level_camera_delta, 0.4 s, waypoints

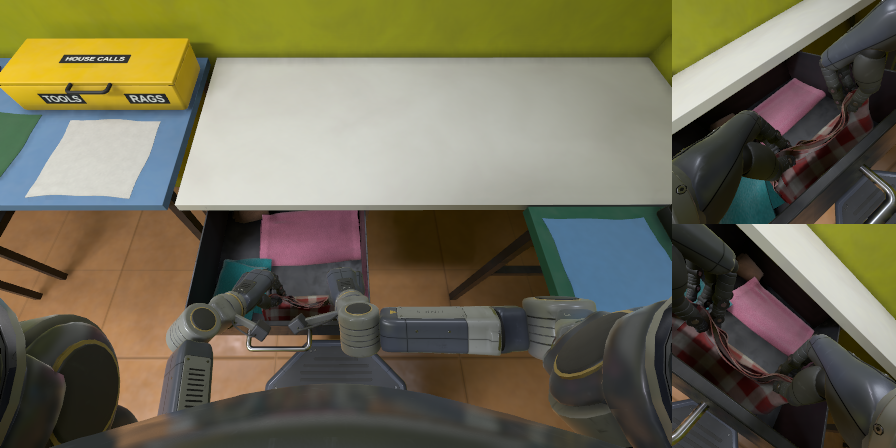R 1 720 189, -3 100 -1, -14 1 99, 0, tips 15 37 125, 21 53 126, 5 53 126, -13 48 122, -28 49 109. L -136 721 186, 28 96 -1, -26 6 -96, 0, tips 17 -39 124, 22 -54 127, 3 -54 126, -11 -47 119, -27 -49 110. Base. Head 0 62. Camera 1445, 0 88 47, 100 0 0

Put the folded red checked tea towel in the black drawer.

R500559568484500498499t504538480i497476489m500488494r500500500l500500500 L500559568484504505500t502465481i496524489m501510495r500500500 B500500500 E500500
